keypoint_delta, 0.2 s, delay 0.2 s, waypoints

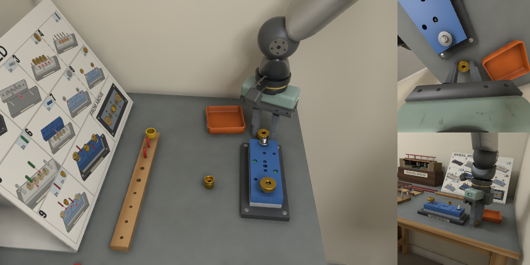R 146 516 617, 0 100 0, -89 0 46, 27. Base. Camera 532, 0 64 77, 100 0 0

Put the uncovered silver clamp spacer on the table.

R501498500507500496489500504 B500500500
